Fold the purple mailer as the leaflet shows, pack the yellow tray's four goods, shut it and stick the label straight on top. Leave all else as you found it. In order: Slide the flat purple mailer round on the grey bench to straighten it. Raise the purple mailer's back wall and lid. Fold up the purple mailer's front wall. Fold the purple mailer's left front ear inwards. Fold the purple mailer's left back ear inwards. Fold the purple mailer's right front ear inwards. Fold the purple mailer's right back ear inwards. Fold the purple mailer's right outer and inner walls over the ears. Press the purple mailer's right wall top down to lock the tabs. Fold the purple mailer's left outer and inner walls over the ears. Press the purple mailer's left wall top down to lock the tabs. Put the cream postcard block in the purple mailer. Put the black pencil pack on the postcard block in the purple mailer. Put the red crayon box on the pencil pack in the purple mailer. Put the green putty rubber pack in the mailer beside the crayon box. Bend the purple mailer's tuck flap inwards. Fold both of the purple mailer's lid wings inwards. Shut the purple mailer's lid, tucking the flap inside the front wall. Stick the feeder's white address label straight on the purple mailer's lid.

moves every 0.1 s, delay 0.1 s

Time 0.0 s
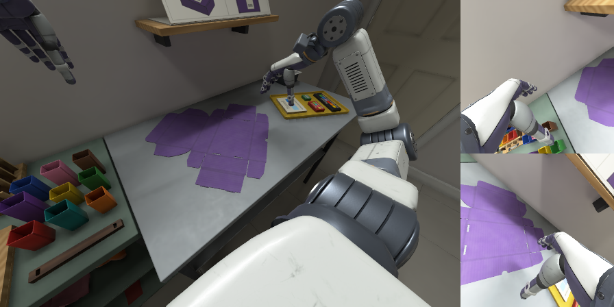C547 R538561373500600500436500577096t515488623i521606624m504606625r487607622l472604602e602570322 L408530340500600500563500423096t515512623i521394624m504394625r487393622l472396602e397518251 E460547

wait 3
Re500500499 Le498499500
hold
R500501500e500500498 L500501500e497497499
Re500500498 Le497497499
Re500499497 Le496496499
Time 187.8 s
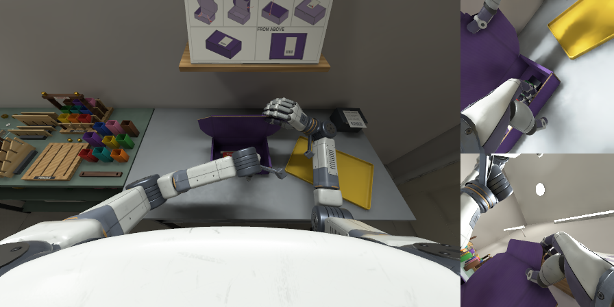C558 R533600353411518541466412466036t520523624i520575625m504574625r487571622l472573609e575626266 L520644317495599487466486407041t515481624i521425626m504425625r487425621l472423610e434617288 E500557

R498510492520497495500t495502500i501496500m500498500r500501500l500501500
R498513493520497494500t495498501i501496500r500497500l500498500 Li500503500
R497520493518498493500t496496501i501496500
R497526494513499492500t497494501i501497500m500501500 Li500504499
R497528498502501495500t497493501
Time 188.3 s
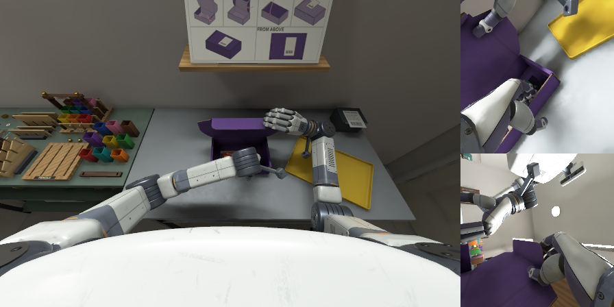C558 R533606349410512542462431438031t517528624i520577626m504571625r487569622l472571609e575625269 L520644317495599487466486407041t515481624i521424626m504425625r487425621l472423610e434617288 E500557

R497524503493502499500e502502494 Li500504499
R498517504492502500500e501501496 Li500504499
R499509503t499496500m500499499r501503500l500506500e501500498 L500500501
R500492502502499499500r501504499 L500495502
R501480501505497499500i500496499r501504499 L500489502i500505500
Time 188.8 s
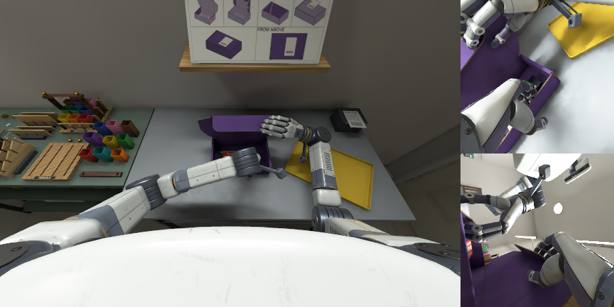C558 R532613349411515543460429442040t515521624i521577626m504575625r487572622l472574609e575626266 L520644317495599487466486407041t515481624i521425625m504425625r487425621l472423610e435617287 E500557

R501476502499498502500i501495499 L500483503
R502479503489500504500r500501500 L499481504i500502500
R506484504483502506500i500496499 L494479505500499498500e497493508
R513487505481503506500r500499500 L487479505500497497500i500499500e489494506
R524490505481503505500i500497500m500500501 L479484505500495496500i500497500
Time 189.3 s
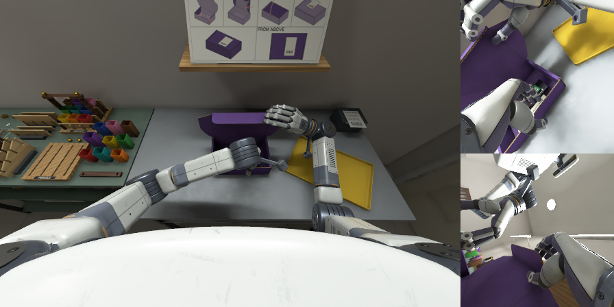C558 R533603350410514541464422449039t515520624i521574625m504575625r488576621l472577609e575625268 L519636319496599487466486407039t515481624i521429625m504425625r487425621l472423610e435614291 E500557

R534492504482503504500 L474490505500494495500
R542495502483504504500 L471494504500493494500i500498500
R543497502484504503500i500501500 L471495503499493493500
R533499502484506502500i500503500e520497488 L471494503499493494500
R520500503483507501500 L471494504500493494500
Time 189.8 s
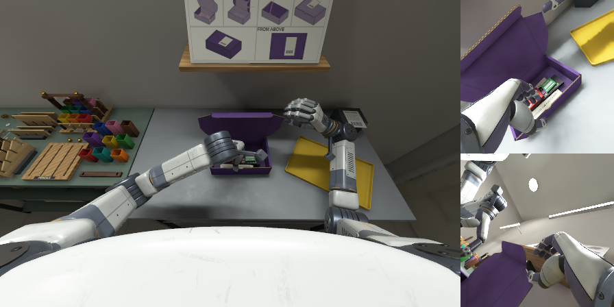C558 R553599352412522541468407481039t515520624i521572625m504575626r488575621l472577609e583624264 L505630321509599487476489403040t515481624i521426625m504425625r487425621l472423610e422615287 E500557

R509501501483508501500 L471495504500493494500
R505501501482509501500 L470495504500493494500
R503502501482509501500 L470494503500493494500
R503501502483509501500 L471494503500493494500
R503502502483509501500 L472495504500494494500
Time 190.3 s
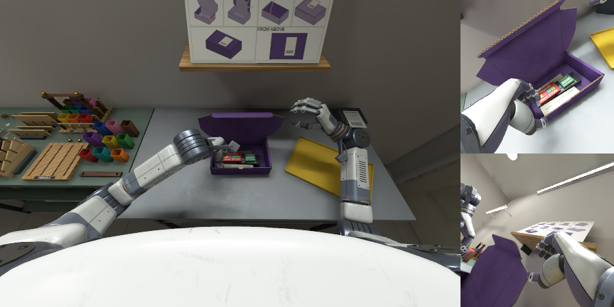C558 R557600353417533545469406513040t515520624i521574625m504575626r488575621l472577609e589625255 L491627323520597488487491401040t515481624i521426625m504425625r487425621l472423610e408615279 E500557

R503502502482509500500 L472494506500494493500e471492483
R503502502482508500500 L472493508500493493500e472490484
R503501502483508501500 L474492510500493493500
R504502502483509501500e522489486 L476491513501494493500
R504502502483509500500 L477491515502495493500
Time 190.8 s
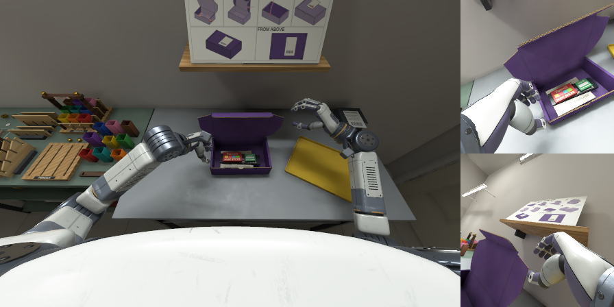C558 R559602354424548544476416549040t515520624i521574625m504575626r488575621l472577609e596623246 L476623327534594492498492400040t515481624i521426625m504425625r487425621l472423610e394611270 E500557

R503502502482509500500 L479490518502495493500
R503501502482509501500 L482489519502496493500
R503501502483508501500 L484489520502496493500
R503501503483508501500 L485489522502496493500
R503502503482509501500 L485489522502496493500
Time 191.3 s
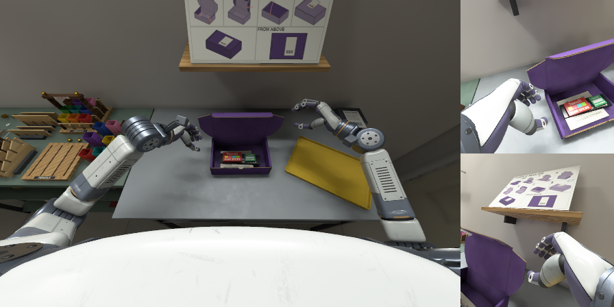C558 R561603355430560538486436576040t515520624i521574625m504575626r488575621l472577609e610614242 L467617337546589498505495400040t515481624i521426625m504425625r487425621l472423610e386607265 E500557

R504502503482509501500 L485488522502496494500
R504501503482509501500 L485488522503496494500
R504502503482509501500 L485488521503496493500
R503502503482509501500 L485489521502496493500
R503502503482509501500 L486490520502496494500
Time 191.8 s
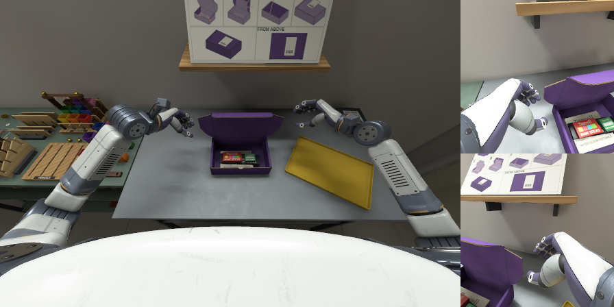C558 R563605356434570528501464593040t515520624i521574625m504575626r488575621l472577609e621602244 L460611349556582505512498401040t515481624i521426625m504425625r487425621l472423610e384605265 E500557

R503502503482509501500 L488491518502497495500
R504502503482508500500 L490493514502498496500
R504501503483508500500 L492494511502498496500
R503501503485507501500 L495496508501498497500
R502501501490505500500 L497498505
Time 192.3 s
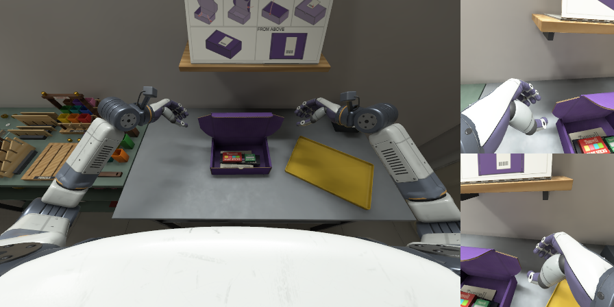C558 R565606357437576515516494599040t515520624i521574625m504575626r488575621l472577609e623598252 L454607357563577510516500401040t515481624i521426625m504425625r487425621l472423610e384604265 E500557

hold
R500500500500500500500
hold
hold
R489503502500499500500t500505500i500496500m500494499r500496500l500494500 L510503500t500495500i500504500m500505500r500505500l500504500
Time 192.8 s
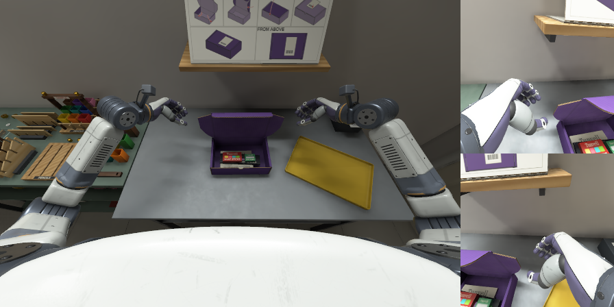C558 R566606357437577512518500598040t515520624i521574625m504575626r488575621l472577609e622597255 L454606358563577511517500401040t515481624i521426625m504425625r487425621l472423610e384604266 E500557

R477506503 L520507501500499500500
R470509503500501500500i500496500m500494500r500496500l500494500 L527509501500497500500i500504500m500505500r500505500l500504500
R469509502500504500500t500504500i500496500m500496500r500496500l500495500 L529509501500495500500t500496500i500504500m500505500r500505500l500505500
R472508501500505500500t500504500i500496500m500496500r500496500l500495500 L527507500500495500500t500496500i500504500m500505500r500504500
R477506500500505500500t500504500i500496500m500495500r500496500l500495500 L522505500500496500500t500496500i500504500m500505500r500505500l500505500
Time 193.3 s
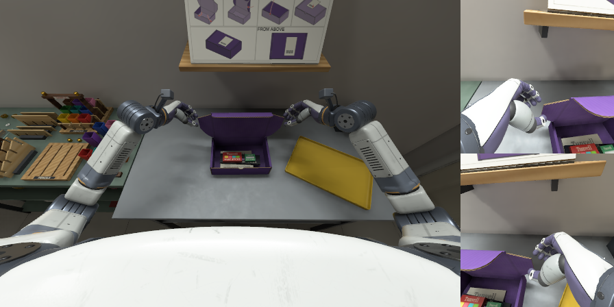C558 R553610358437577513521500598027t515525624i521568625m504567625r488569621l472569609e617602259 L465610358563577514522500402028t515475624i521432625m504432626r487432621l472430610e391609269 E500557

R487503499500504500500t500504500i500496500m500495500r500496500l500495500 L512504499500496500500t500496500i500504500m500505500r500505500l500506500
R495502499500504500500t500504500i500496500m500495500r500496500l500495500 L504502499500495500500t500496500i500504500m500505500r500504500l500506500
R499501499500505500500t500504500i500496500m500495500r500496500l500495500 L500501499500495500500t500496500i500504500m500505500r500505500l501506500
R500500499500506500500t500504500i500496500m500495500r500496500l500495500 L500499499501495500500t500496500i500504500m500506500r500505500l501506500
R500499499500506500500t500504500i500496500m500501500r500496500l500495500 L500500499500495500500t499496500i500504500m499506499r500505500l500506500
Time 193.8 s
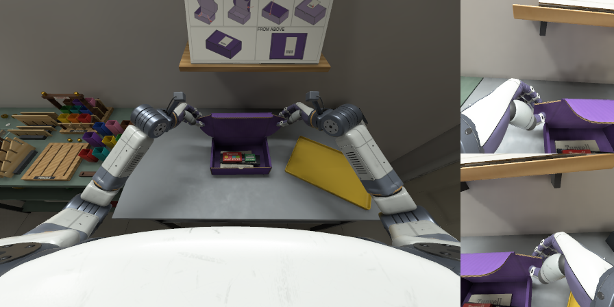C558 R549611358438577518528500596016t515531624i521563625m504561625r488563621l472562609e612607260 L470611358561577518529500404016t516469624i521437625m504439626r487438621l472437610e397613270 E500557

R500500499500505500500t500504500i500496500r500496500l500495500 L501500499500494500500t499496500i500504500m500506499r500505500l500506500
R499500499500505500500t500504500i500496500r500496500l500495500 L501500499500494500500t500495500i500504500m500501499r500505500l500506500
R500500499500505500500t500504500i500496500r500496500l500496500 L501500498500495500500t500495500i500504500m500499500r500505500
R500500499500504500500t500505500i500496500r500496500 L500500498500496500500t500497500i500505500r500504500
R499501498500505500500t500504500i500496500r500501500 L500501498500495500500t500501500i500505500
